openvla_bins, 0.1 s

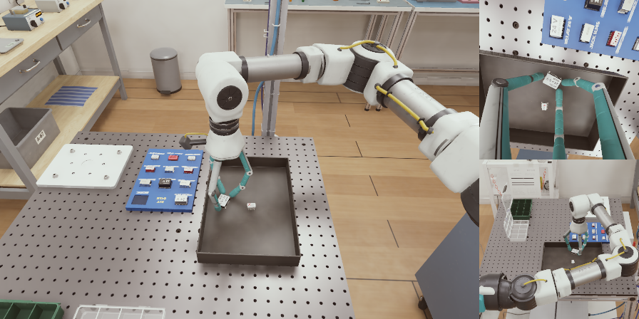R -33 85 743, -1 74 67, 38 -62 69, 35, tips 0 -44 200, 12 6 200, -12 7 200. Base. Camera 1482, 1 -74 -67

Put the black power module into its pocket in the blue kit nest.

128 128 128 128 128 128 38 128 128 128 128 128 128 128 128 128 128 128 128
